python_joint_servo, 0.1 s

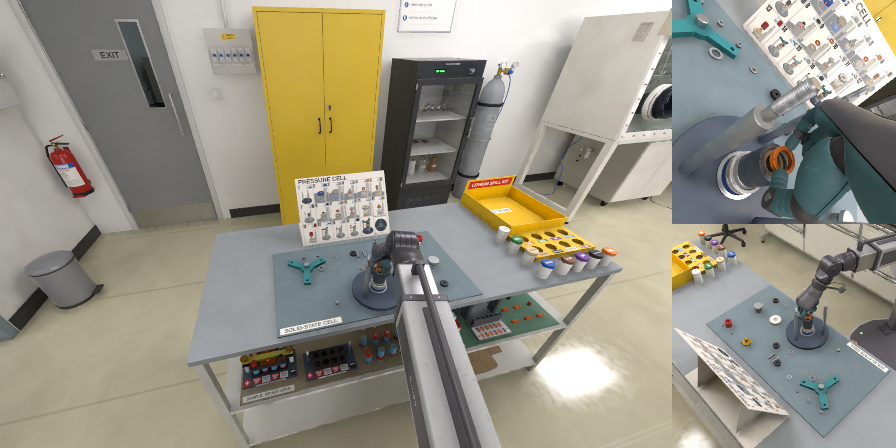R joints -3 96 70 5 -59 -21, 704 55 116, 5 -13 -99, 94 35 0, 8, tips 17 27 104, 18 68 105, 7 33 74, -8 29 67, -17 31 59. Torso joints 609. Base. Camera 42 176 757, 82 4 -57, 5 -100 0
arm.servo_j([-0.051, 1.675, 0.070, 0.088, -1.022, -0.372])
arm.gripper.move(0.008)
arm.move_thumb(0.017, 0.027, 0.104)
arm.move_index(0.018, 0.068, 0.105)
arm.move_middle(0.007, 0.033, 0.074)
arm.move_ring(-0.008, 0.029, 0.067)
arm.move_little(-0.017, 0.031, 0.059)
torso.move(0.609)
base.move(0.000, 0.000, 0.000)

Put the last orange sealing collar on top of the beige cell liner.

arm.servo_j([-0.048, 1.670, 0.071, 0.102, -1.026, -0.373])
arm.gripper.move(0.000)
arm.move_thumb(0.017, 0.030, 0.102)
arm.move_index(0.018, 0.064, 0.104)
arm.move_middle(0.007, 0.033, 0.075)
arm.move_ring(-0.008, 0.029, 0.065)
arm.move_little(-0.016, 0.031, 0.060)
